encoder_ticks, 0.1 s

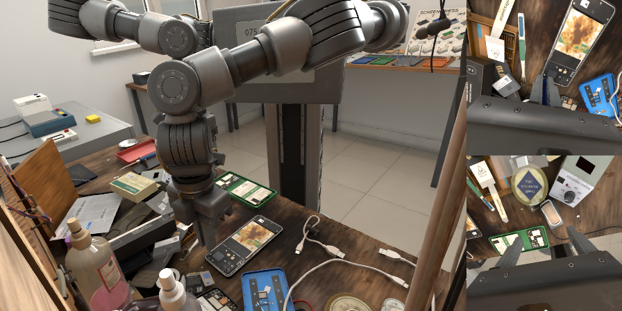R joints 109 19 -107 136 -70 6 49, 370 -140 92, 0 0 -100, -41 -91 0, 88. L joints 98 -11 -114 56 -73 20 143, 588 -20 44, 0 0 -100, 27 96 0, 8. Torso joints 616. Base. Camera 912 215 425, -80 -39 -47, -38 92 -11
3291,2268,832,3592,1253,2111,2601,88,3160,1920,757,2683,1217,2279,3677,8,616,0,0,2048

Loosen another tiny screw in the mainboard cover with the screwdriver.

3292,2268,832,3592,1253,2111,2603,88,3177,1920,724,2705,1248,2305,3507,0,616,0,0,2048
